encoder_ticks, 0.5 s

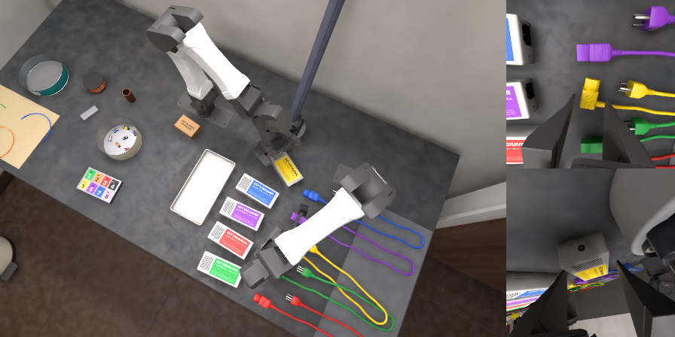R joints 83 -13 143 9 101 23, 112 14 40, 26 62 -74, -85 51 13, 75. L joints 26 28 89 72 88 14, 328 151 45, -17 5 -99, 21 98 1, 45. Camera 431 87 962, -25 -13 -96, -46 89 0
2995,1901,3675,2147,3192,2313,75,2346,2370,3062,2872,3053,2206,45

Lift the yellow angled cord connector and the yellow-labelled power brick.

2996,1939,3706,2079,3193,2314,75,2349,2392,3098,2818,3051,2204,45
